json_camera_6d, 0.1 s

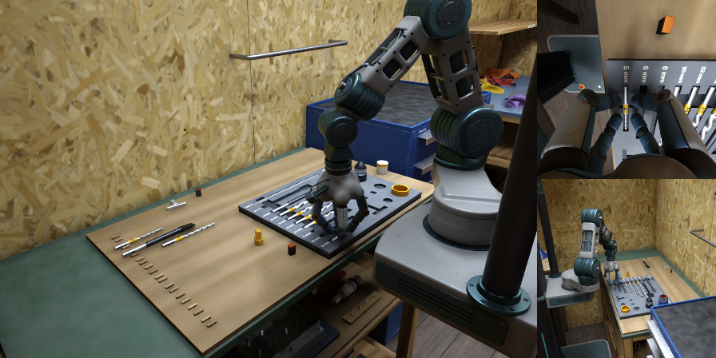R 174 116 962, 11 87 49, 2 -49 87, 28, tips 0 -24 157, 24 0 158, 0 23 157, -24 0 157. Base. Camera 567, -3 -91 -42
{"arm": {"position": [0.174, 0.116, 0.962], "rotation": [-0.994, 0.089, 0.069, 0.016, -0.493, 0.870], "gripper": 0.028, "thumb": [0.000, -0.024, 0.157], "index": [0.024, 0.000, 0.158], "middle": [0.000, 0.023, 0.157], "ring": [-0.024, 0.000, 0.157]}, "base": [0.000, 0.000, 0.000]}

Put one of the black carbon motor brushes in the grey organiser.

{"arm": {"position": [0.162, 0.103, 0.952], "rotation": [-0.993, 0.118, 0.014, -0.044, -0.474, 0.879], "gripper": 0.028, "thumb": [0.000, -0.023, 0.157], "index": [0.024, 0.000, 0.158], "middle": [0.000, 0.023, 0.158], "ring": [-0.024, 0.000, 0.158]}, "base": [0.000, 0.000, 0.000]}
